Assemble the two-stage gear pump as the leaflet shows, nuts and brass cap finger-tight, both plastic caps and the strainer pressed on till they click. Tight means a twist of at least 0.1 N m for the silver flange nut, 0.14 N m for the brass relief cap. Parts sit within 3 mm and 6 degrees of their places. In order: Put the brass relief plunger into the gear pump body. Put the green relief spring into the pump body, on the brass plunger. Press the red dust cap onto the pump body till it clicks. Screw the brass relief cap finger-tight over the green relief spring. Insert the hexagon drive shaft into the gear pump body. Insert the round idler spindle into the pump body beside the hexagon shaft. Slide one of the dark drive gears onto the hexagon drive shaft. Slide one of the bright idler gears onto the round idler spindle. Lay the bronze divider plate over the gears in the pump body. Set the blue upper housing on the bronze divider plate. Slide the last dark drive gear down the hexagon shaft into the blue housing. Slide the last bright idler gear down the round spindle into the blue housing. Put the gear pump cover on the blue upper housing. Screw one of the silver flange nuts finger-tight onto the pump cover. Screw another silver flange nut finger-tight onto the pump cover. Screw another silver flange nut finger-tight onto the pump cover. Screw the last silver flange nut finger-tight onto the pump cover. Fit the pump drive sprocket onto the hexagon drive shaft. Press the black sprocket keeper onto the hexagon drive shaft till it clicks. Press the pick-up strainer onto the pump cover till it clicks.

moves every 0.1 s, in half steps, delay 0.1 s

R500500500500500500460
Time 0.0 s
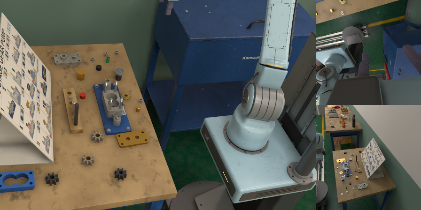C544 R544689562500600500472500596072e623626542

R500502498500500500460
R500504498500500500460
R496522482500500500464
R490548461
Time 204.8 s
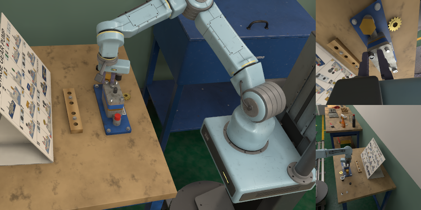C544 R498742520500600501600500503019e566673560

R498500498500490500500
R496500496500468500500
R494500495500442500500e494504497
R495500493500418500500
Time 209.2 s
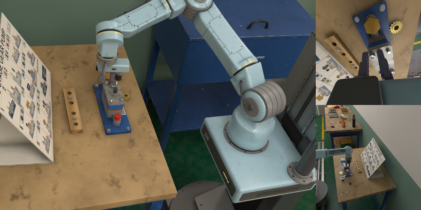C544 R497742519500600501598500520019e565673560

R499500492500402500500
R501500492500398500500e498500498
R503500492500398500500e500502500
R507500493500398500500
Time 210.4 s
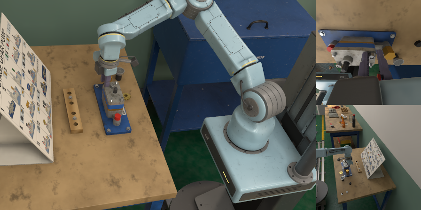C544 R499742517501600500448500585014e566672559

hold
hold
hold
R498500500500520500500
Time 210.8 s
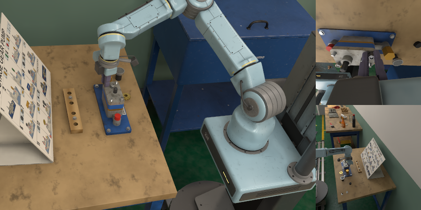C544 R499742517501600500447500585012e566671559

R496500502500552500500
R494500501500578500500
R494500503500594500500e498508502
R494500503500600500500
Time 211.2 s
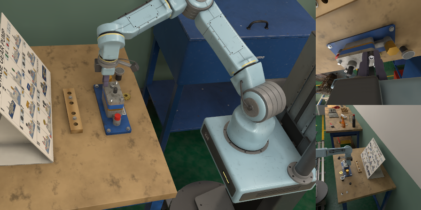C544 R498742517500600500488500599012e565671559

R495500506500602500500
R497500506500602500500
R497500506500602500500e500504502
R499500506500600500500
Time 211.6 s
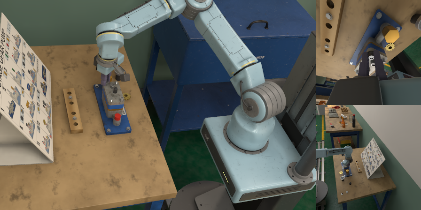C544 R497742518500600500559500581012e565672559

R499500506500600500500
R501500506500596500500e501506506
R502500504500578500500
R502500502500552500500
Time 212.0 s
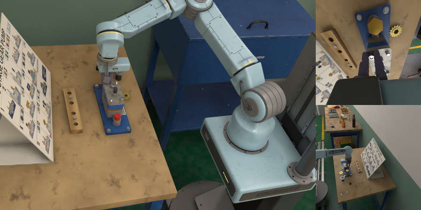C544 R498742519500600501598500521012e566673560

R500500502500528500500
R500500500500512500500
hold
hold
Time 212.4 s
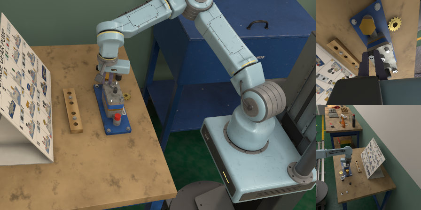C544 R498742520500600501600500503012e566673561

R500500500500500500510
R500500500500500500507
hold
hold
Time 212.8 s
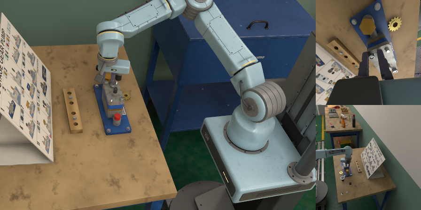C544 R498742520500600501600500503019e566673561

R500500500500494500500
R496500498500478500500
R495500493500456500500
R497500490500430500500
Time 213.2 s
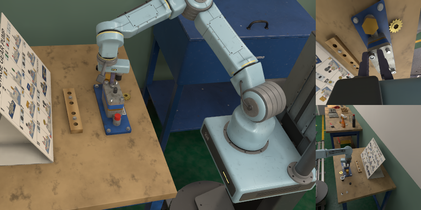C544 R497742519500600501599500514019e566673560

R501500490500410500500
R503500490500406500500e498500498
R505500492500412500500e500502500
R508500497500432500500e504500502
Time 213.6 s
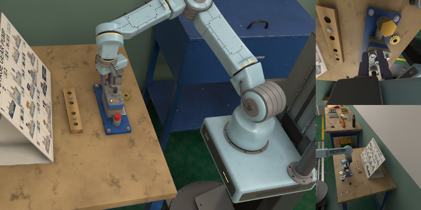C544 R497742517500600500571500571019e565673559

R508500501500454500481
R504500502500478500500
hold
hold
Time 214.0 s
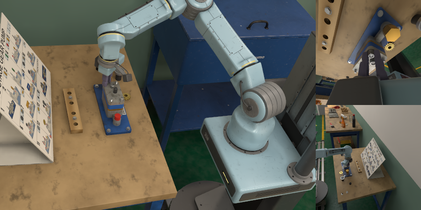C544 R499742517500600500547500588013e566673560

hold
hold
R500500500500508500500
R498500502500538500500
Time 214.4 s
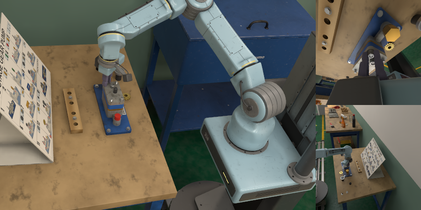C544 R499742517500600500548500588012e566673560

R496500502500570500500
R496500504500588500500
R498500504500586500500e498506502
R498500504500566500500
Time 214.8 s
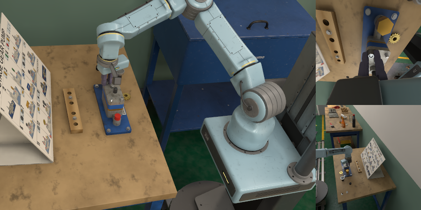C544 R498742518500600501584500554012e566672560

R500500502500544500500
R500500500500522500500
hold
hold
